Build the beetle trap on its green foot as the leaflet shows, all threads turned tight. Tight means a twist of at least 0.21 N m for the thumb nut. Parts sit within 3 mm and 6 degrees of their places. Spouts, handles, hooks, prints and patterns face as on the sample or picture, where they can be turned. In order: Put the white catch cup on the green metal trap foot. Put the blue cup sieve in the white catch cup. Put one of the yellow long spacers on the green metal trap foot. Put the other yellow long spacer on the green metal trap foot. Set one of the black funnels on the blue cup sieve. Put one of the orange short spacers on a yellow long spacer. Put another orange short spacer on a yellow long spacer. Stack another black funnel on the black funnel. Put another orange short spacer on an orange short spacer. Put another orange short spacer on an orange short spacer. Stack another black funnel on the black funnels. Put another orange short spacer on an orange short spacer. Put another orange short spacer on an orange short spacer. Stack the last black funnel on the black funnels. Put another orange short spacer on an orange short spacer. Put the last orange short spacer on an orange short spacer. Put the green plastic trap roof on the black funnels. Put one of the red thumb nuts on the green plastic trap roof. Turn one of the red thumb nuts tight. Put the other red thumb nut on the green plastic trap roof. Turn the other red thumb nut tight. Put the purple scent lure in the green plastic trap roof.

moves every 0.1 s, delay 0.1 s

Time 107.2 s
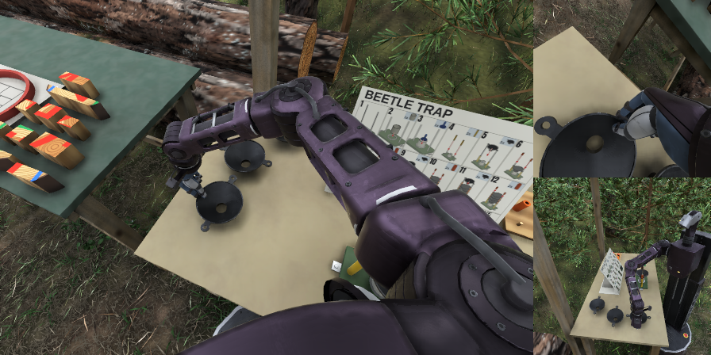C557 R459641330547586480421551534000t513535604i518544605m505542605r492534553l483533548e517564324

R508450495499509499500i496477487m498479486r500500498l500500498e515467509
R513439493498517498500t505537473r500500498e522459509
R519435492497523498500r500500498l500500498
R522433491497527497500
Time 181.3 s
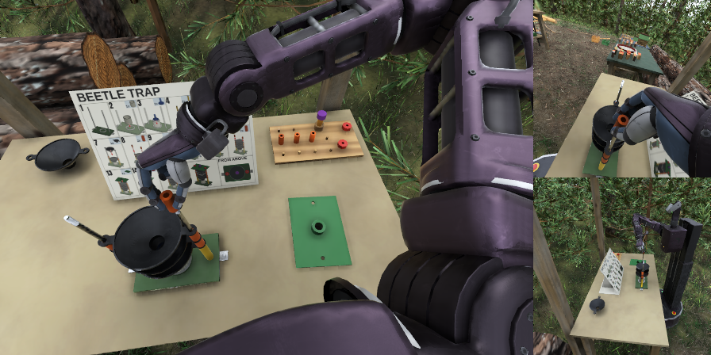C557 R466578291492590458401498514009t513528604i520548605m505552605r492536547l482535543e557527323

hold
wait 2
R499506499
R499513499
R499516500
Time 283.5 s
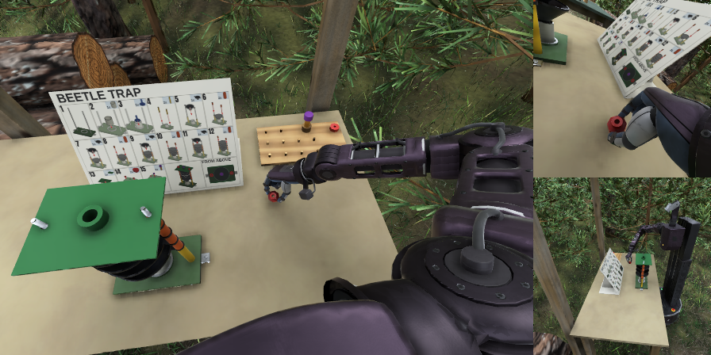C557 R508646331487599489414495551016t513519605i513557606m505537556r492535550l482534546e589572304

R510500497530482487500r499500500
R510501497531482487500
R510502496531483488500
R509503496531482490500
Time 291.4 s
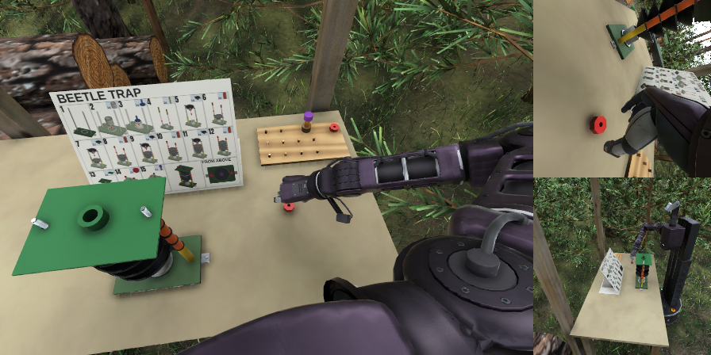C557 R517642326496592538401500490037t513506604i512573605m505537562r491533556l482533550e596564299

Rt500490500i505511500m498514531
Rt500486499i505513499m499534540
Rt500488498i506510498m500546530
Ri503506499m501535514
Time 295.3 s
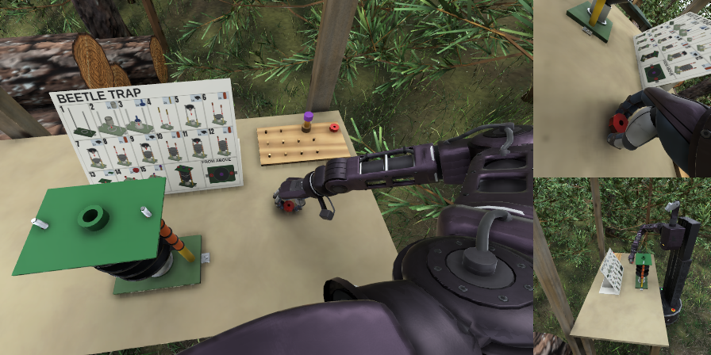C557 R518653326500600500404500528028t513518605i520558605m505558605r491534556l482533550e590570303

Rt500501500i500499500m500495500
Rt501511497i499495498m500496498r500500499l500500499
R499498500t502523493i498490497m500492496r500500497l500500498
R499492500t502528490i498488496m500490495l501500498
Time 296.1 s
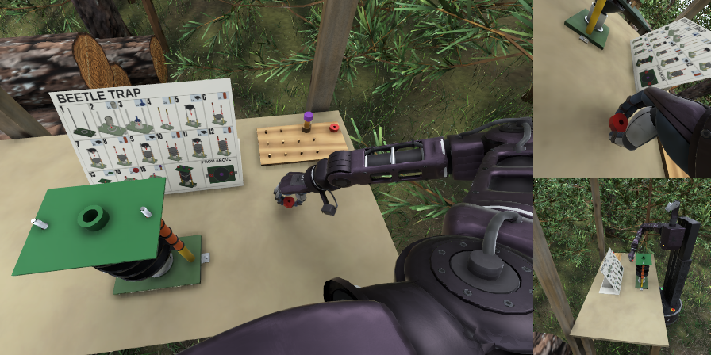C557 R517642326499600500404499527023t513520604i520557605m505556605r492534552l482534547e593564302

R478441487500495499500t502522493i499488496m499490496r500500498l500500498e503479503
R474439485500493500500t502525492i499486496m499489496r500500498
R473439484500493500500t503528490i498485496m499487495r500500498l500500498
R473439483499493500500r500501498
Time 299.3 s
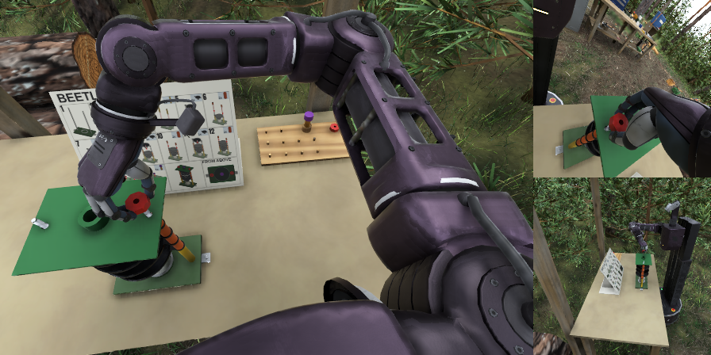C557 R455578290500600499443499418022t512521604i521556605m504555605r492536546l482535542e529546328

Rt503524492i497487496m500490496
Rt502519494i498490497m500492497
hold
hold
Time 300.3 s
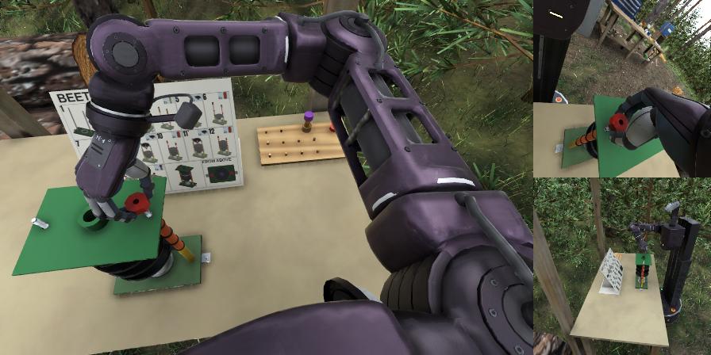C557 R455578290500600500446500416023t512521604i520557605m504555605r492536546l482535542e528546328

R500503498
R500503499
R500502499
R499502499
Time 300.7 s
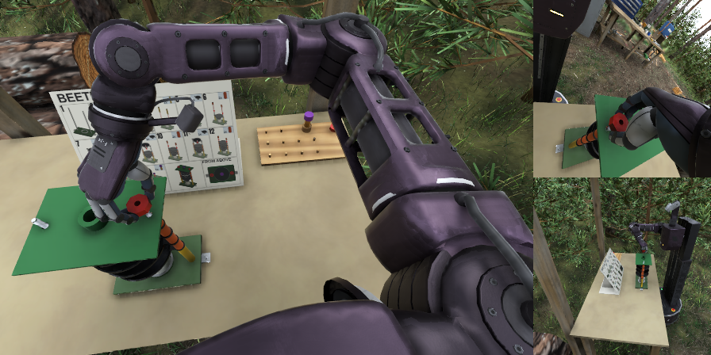C557 R455579290500600500446500416023t512521604i520557605m504555605r492536546l482535542e528546328

hold
hold
hold
R500504499
R500507499
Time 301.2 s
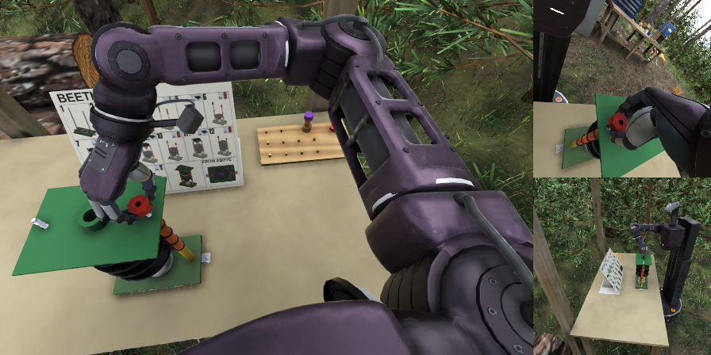C557 R455579290500600500446500416023t512521604i520557605m504555605r492536546l482535542e528547328

R500509499
R499509499500501500500
R499506498500509500500e508497501
R499502498500519500500
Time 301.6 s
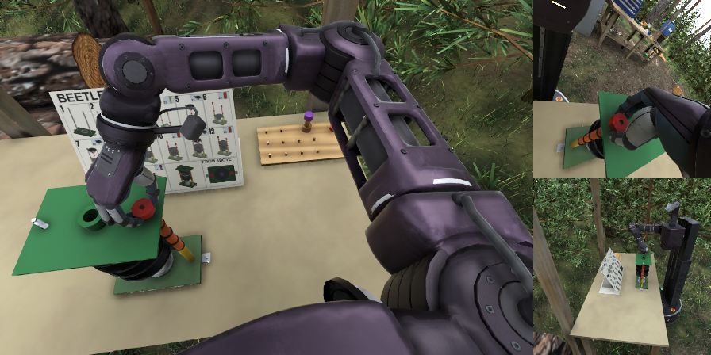C557 R455583290500600500444500417023t512520604i520556605m504555605r492536546l482535542e529548328

R500501499500527500500t502523493i498488496m501491496
R500501499500530500500t503525492i498487496m500490496
R500501499500532500500t504528490i498485495m500488495
R499501499500532500500
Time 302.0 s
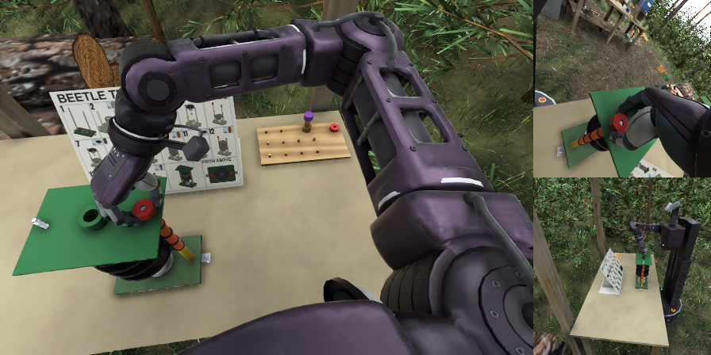C557 R455583290500600500418500442023t511520604i520556605m505556605r492536546l482535542e535543329

R499501499500529500500
R499501499500525500500
R499501498500516500500
R499501498500507500500
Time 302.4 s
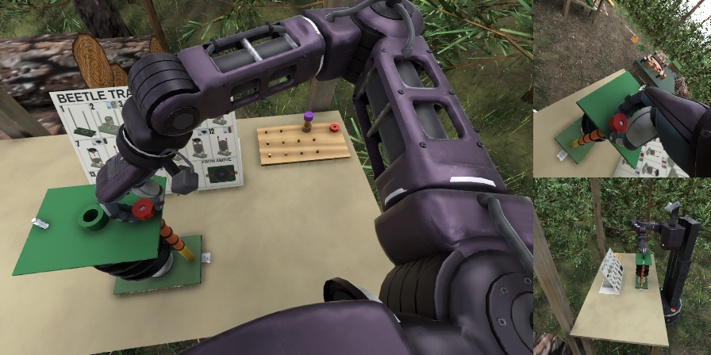C557 R455583290500600500403500476022t511520604i520556605m505555605r492536546l482535542e536540328

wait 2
Rt505522494i498489497m500491497
Rt502508499i499496499m500497499
Rt500499500i500501500m500501500
Rt500497500i500503500m500503500
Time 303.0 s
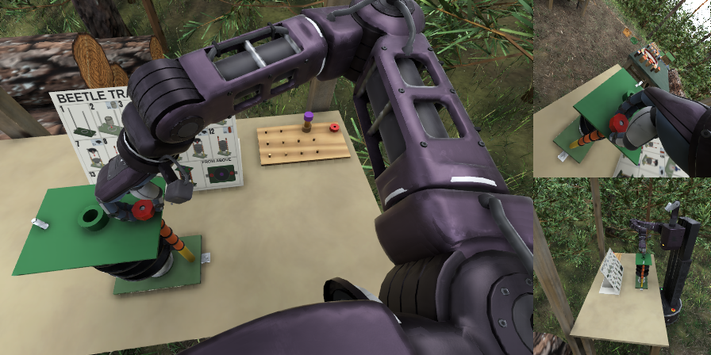C557 R455583290500600500402499479025t510519604i520556605m505556605r492536546l482535542e536540328

Rt500496499i500505500m500505500
Rt501493500i500510500m500510500r500499503l500499503
Rt502494500i500507500m500508500
Rt502497500m500505500r500498506l501498505
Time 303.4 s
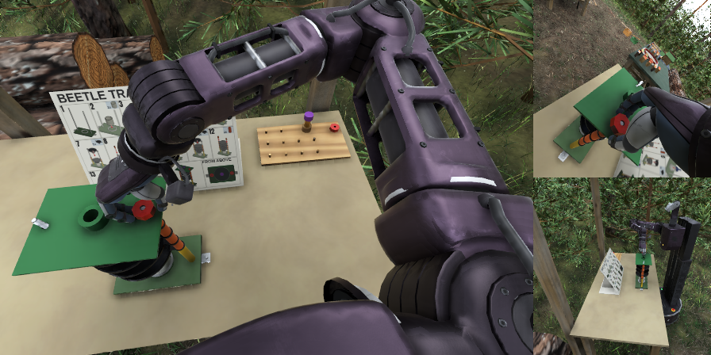C557 R455583290500600500402500479040t511512604i520565605m505565605r492535549l481535544e536540328

Rt501500500r500499503l500499502
Rr500498503l501498503
Rr500499503
Rl501500503
Rl500500501
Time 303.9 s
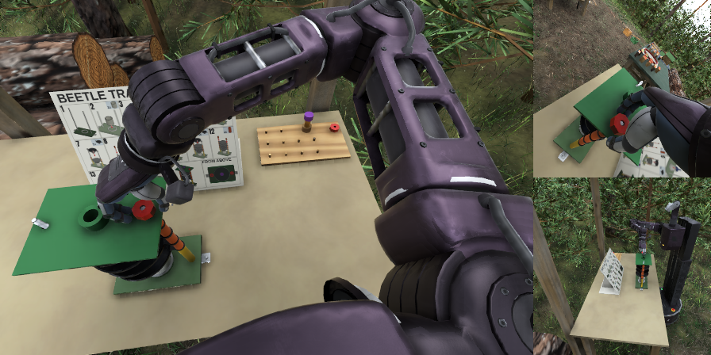C557 R455583290500600500402500479041t512512604i520565605m505566605r492533553l482532548e536540328

R494499498r500500501l500500501
R488499496l500500501
R488500490
R491500486t501503500
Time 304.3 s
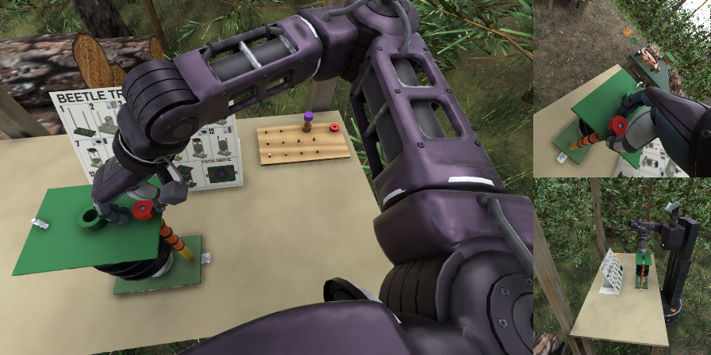C557 R453583289500600500402500479045t511508604i520565605m505566605r492533555l482532550e532539328

R489500485
R485500489t502510500e484496498
R482500496t501512500
R482500504t499513500
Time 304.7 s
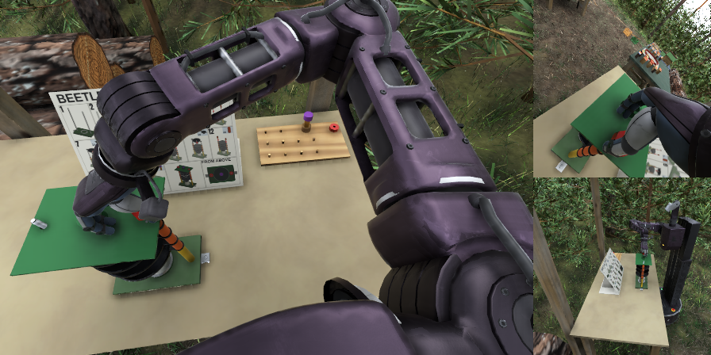C557 R449583285500600500402500479044t516506605i520565605m505561604r492533555l482533550e526538328

R484500512t496512499m501509502
R488501517t494509499m500515504
R496504520t491504499m500517504
R504506520t491499500m500520505
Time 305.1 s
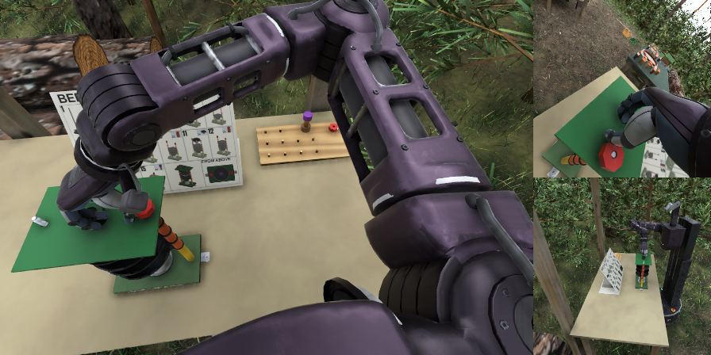C557 R445582288499600500402499479025t517522604i520565605m506554601r492533555l482533550e526538329

R510507516t492494501m499521505
R513508511t493488502m499521505
R514508502t496482502m498517503
R513506490t500479502i499500500
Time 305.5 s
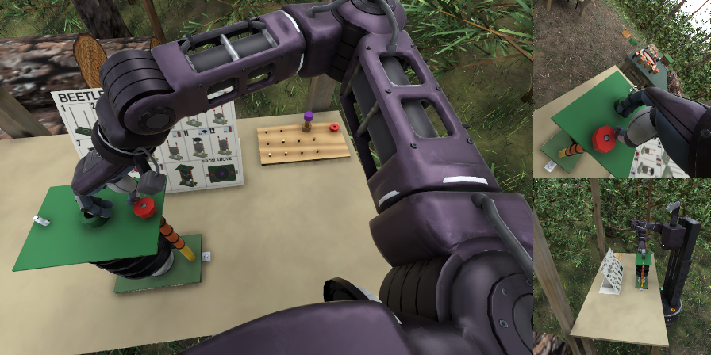C557 R449582292499600500402499479029t507527602i520566605m505570606r492533555l482533550e533539328

R507503482t504482501
R499502479t508488501m500499500
R491502482t510495501m501497500
R486502486t510501501m503497499
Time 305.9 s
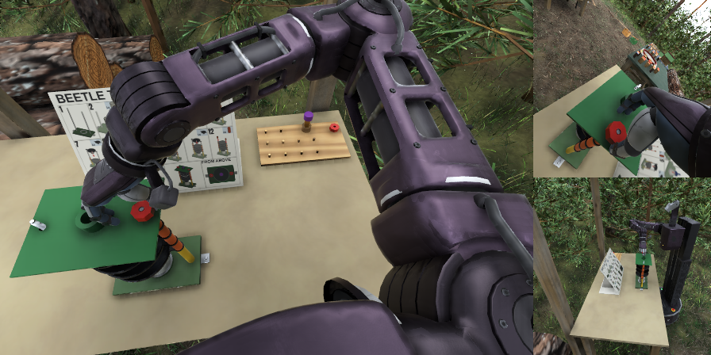C558 R451582287499600500402499479054t506503604i520566605m502573607r492533555l482533550e530539327

R482503492t508506501m504500500
R481503500t506511501m503502500
R484503509t501514500m502507501
R489504516t497515500m501513502
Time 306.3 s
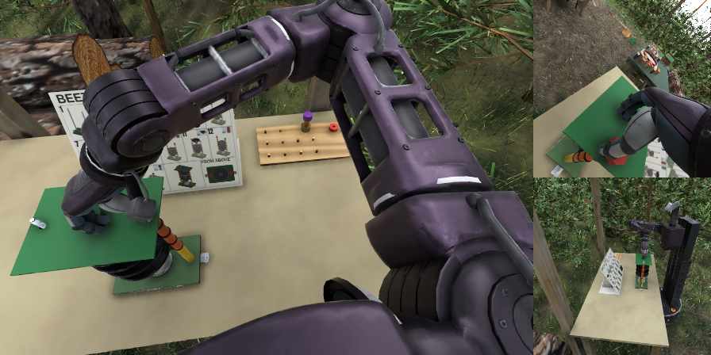C557 R446582286499600500402499479047t521502604i520566605m506557603r492533555l482533550e524539328

R495504519t495513500m501516504
R502505521t492509500m501519504e514501502
R509507517t490502500m501520504e517500502
R513508513t487495501m499520504
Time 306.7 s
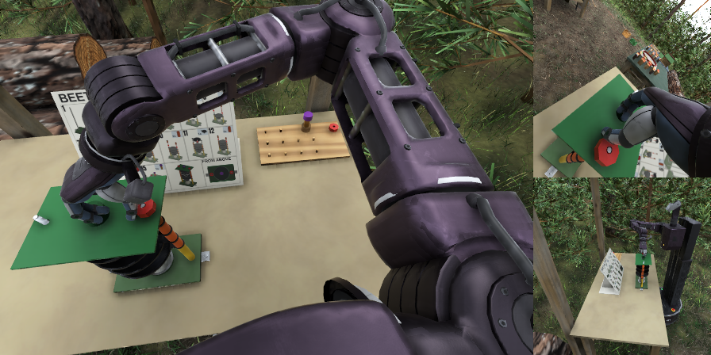C557 R447581291498600500402498478026t525525603i521566605m508560603r492533555l482533550e529539330

R513508505t485487502m498518503
R512507496t484478504m498514502
R509507489t481470505m497510501
R504507486t484464505m498507501
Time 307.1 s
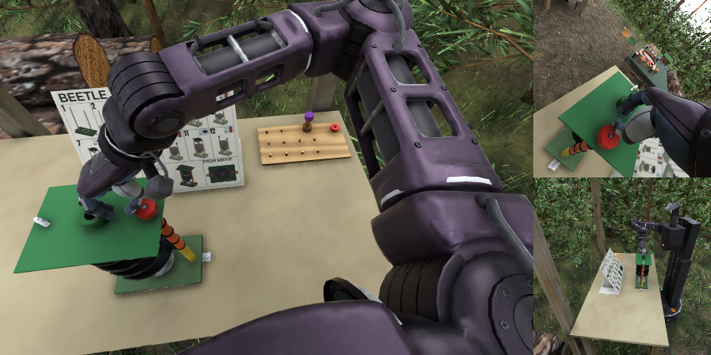C557 R451582289498600500402498479018t515539598i520566605m505572606r492533555l482533550e533538328

R498507486t487458504m500505501
R492507489t492453503m501506501
R488508497t496453501m501507501
R488509506t501456498m501508501
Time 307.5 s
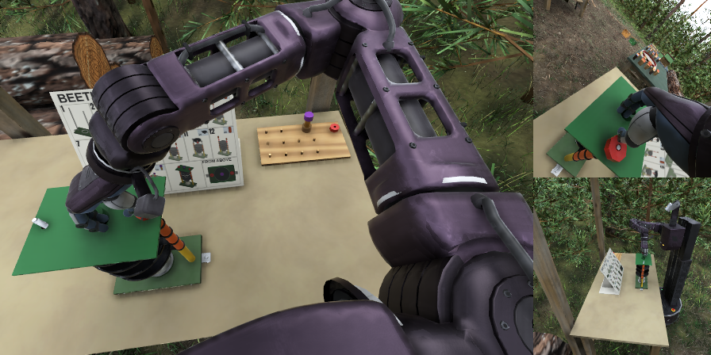C557 R448581285499600500402499479028t503525602i520566605m504565606r492533555l482533550e526537328

R491509515t502461496
R495509521t501467495m501518503
R501508524t496475495m501522504
R505508526t490483496m500524504
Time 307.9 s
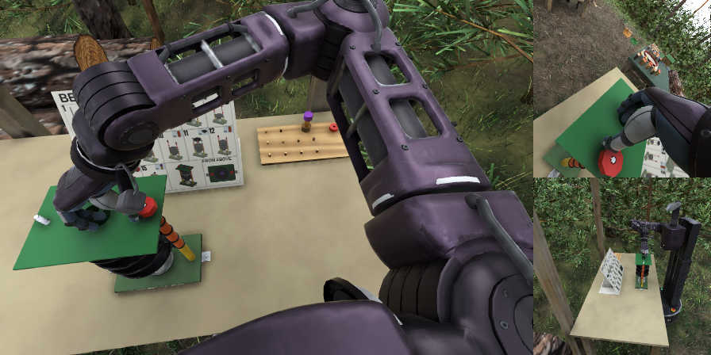C557 R445581288499600500402499479044t523504605i520566605m506556603r492533555l482533550e526539330

R509508522t483493497m500525503
R509508514t486507500m498522502
R506505501t495517502m497516501
R502502496t502518502m497510500
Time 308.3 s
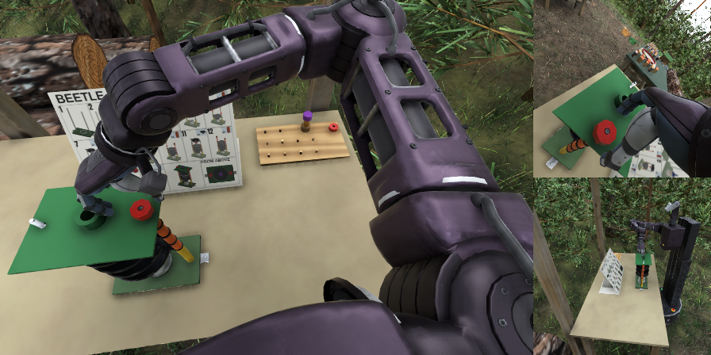C558 R449583292499600499402499479064t510495602i520566605m506577607r492533555l482533550e532540327

Rt503515502m499501500
Rt503509501m500497500
Rt503506501m501494500
R500501497t503507500m501491499
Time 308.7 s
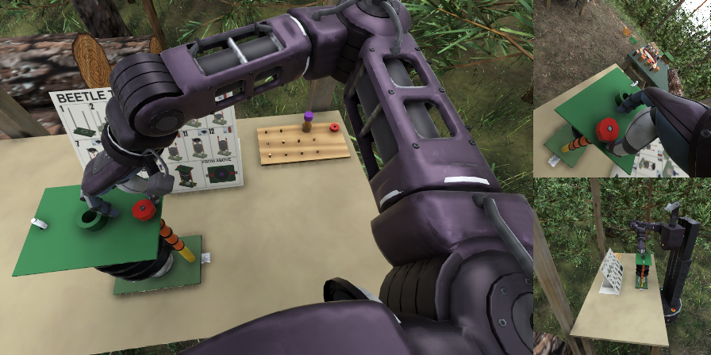C557 R450583292499600500402499479051t510509604i520566605m503579607r492533555l482533550e532540328

R503500493t503507500m501491499
R506500488t504507500m501492499
R504500483t506507500m502494499
R499500481t508507500
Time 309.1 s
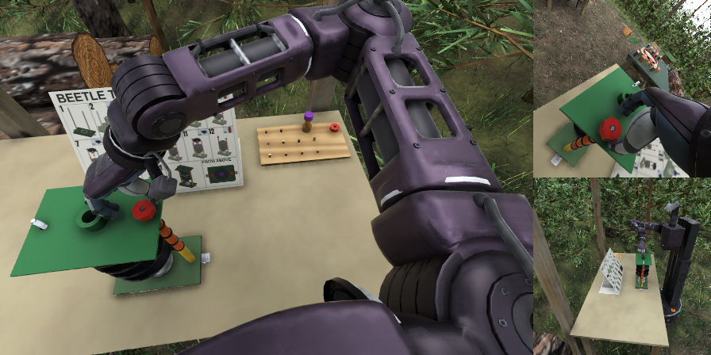C558 R452583290500600500402500479045t507510604i520566605m504569606r492533555l482533550e533539328

R491500482t510509500m501498500e485495498
R485500487t509513500
R482500495t505515499
R483500504t500512499
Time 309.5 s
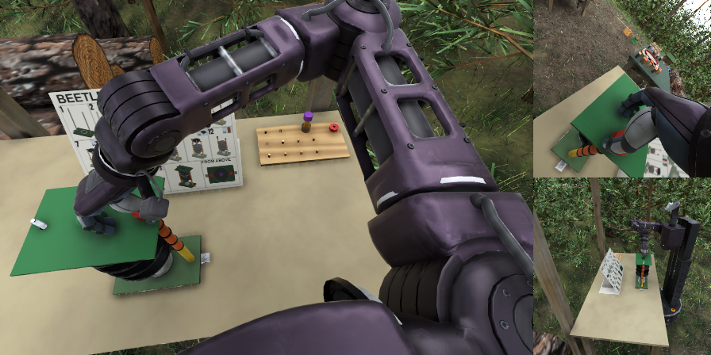C557 R449583285500600500402500479039t518512605i520566605m506561605r492533555l482533550e526538328

R485501511t497507499m500509501
R489502516t496502500m499515503
R496504518t494499500m499517503
R503505518t494496500m499520504
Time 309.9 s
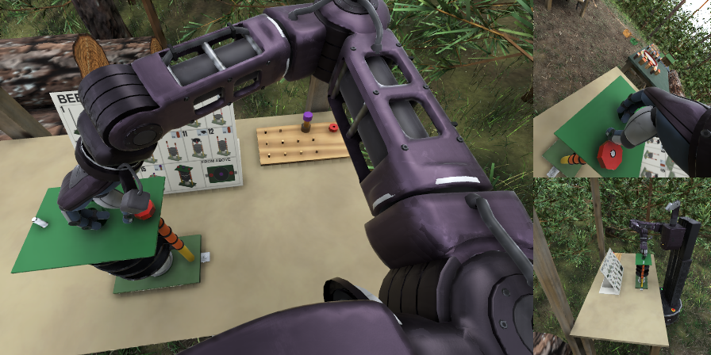C557 R445582289499600500402499478025t517522604i520566605m506554601r492533555l482533550e526539328

R509507516t494492501m499521505
R512507512t493487502m498521504
R514507505t494481503i497498500m498518504
R514507493t496475503i499499500
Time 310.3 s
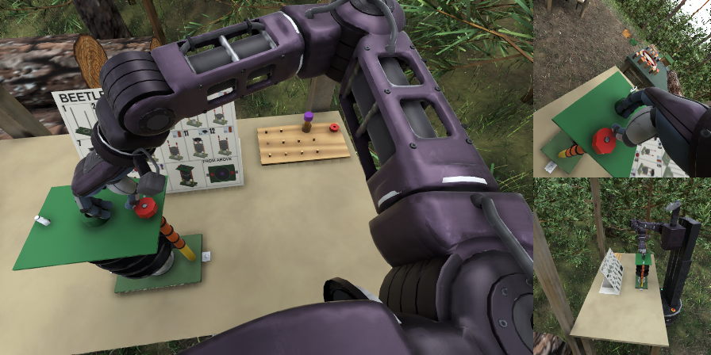C557 R449582292499600500402499479023t511532601i520566605m505569605r492533555l482533550e533539329

R509506484t501472503
R503504479t507478501m500502500
R493502480t510489501m502498500
R486502485t509497501m503497500
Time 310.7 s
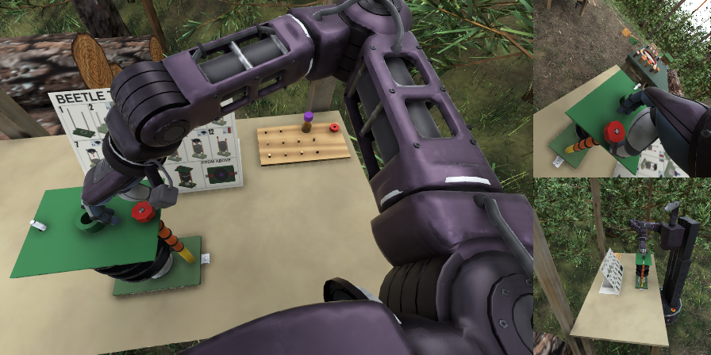C558 R451583287499600500402499479054t508503604i520565605m502574606r492533555l482533550e530539328

R482503495t504507501m503499500
R482503503t502511501
R486504504500500499500t499515500m501507501
Rt495517500m501512502
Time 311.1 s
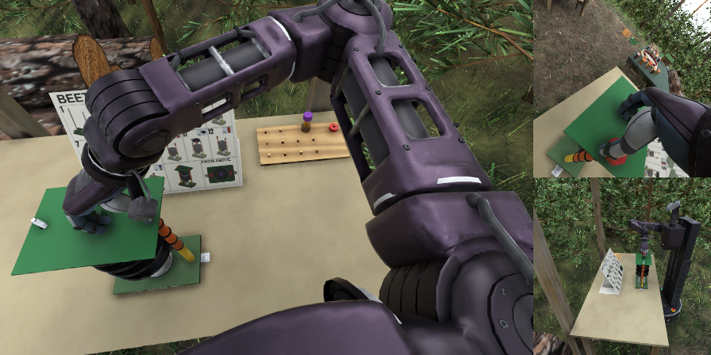C557 R446582286499600500402499479048t519501605i520565605m505558604r492533555l482533550e524539328

Rt493516499m500515503
Rt491512499m500519503
Rt491507499m500521504
R495505504t492503499m499523503
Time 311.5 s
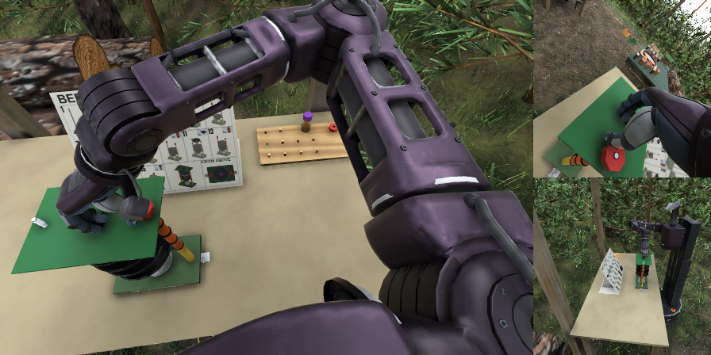C557 R445582286499600500402499479029t516519604i520565605m506556603r492533555l482533550e524539328

R494505509t493499499m499525503
R493506515t495496500m499526503
R496506519t497494501m498528504
R501507520t498492501m498529503
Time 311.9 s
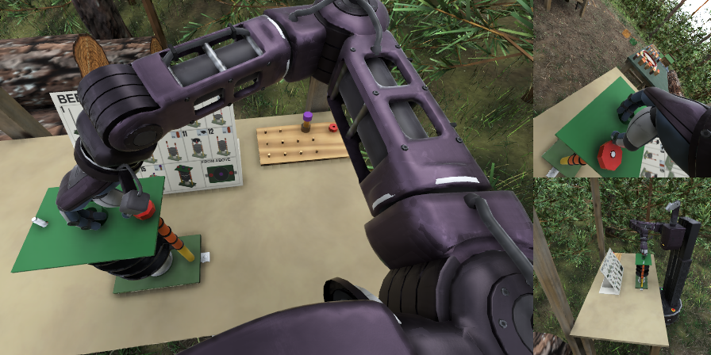C557 R445582288498600500402498478027t510522603i520565605m507558602r492533555l482533550e525539329

R506508519t499489501m496530503e516500502
R510508515t499484502m495530503
R510508507t500479503i500501500m495527502
Rt503480502m497520500
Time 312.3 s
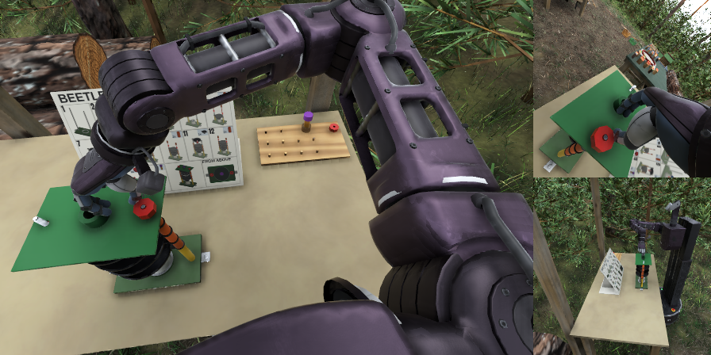C557 R449582292499600500402499479038t508520603i520565605m504578607r492533555l482533550e532539328

Rt504487500m502491500
Rt503497500m502482500
Rt502505500m503479499
Rt501508500m502484498
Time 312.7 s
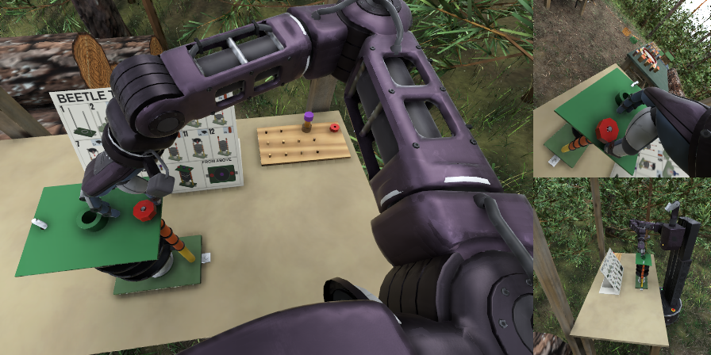C557 R450583292499600500402499479053t511505604i520565605m503575606r492533555l482533550e532539328

R502500495t501508500m502490498
R505500490t502509500m501497500
R504500485t503508500m501501500
R500500482t506508500
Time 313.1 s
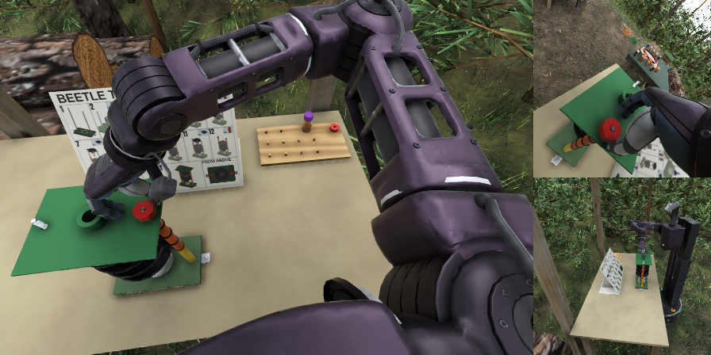C558 R452584290500600500402500479043t508509604i520565605m505564605r492533555l482533550e533539328

R493499482t508509500m500502500
R486499485t509512500
R486500491t506515499
Rt501515499
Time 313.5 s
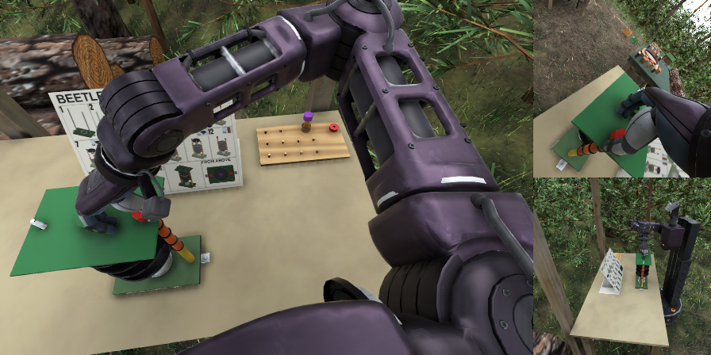C557 R449583285500600500402500479041t517510605i520565605m505562604r492533555l482533550e527538328

Rt498510499
Rt497504500m500508502
Rt497500500m500510502
R497501498t496497500m500511502
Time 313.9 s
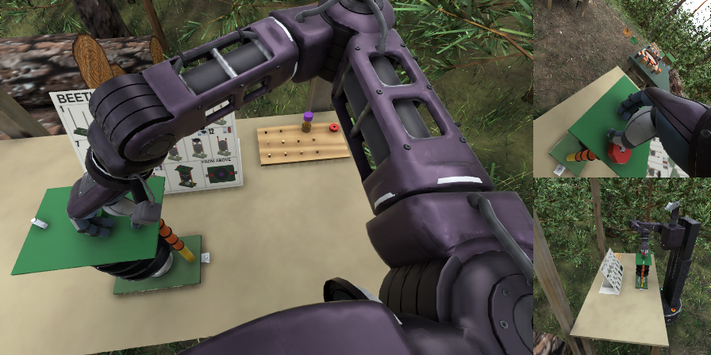C557 R449583285500600500402500479028t516522604i520565605m505559604r492533555l482533550e527538328

R498501494t496496500m500512502
R501501492t496494501m500513502
R511500498t498494501m500507501
R519499508t500495500m500497499
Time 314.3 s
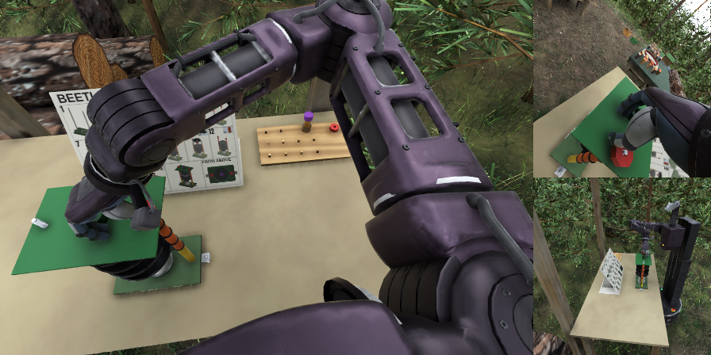C557 R450584283500600500402500479038t513517604i520565605m505571606r492533555l482533550e528538328

R518499519t500497500m500494499
R510501521
R503502514t500499500
R499503505
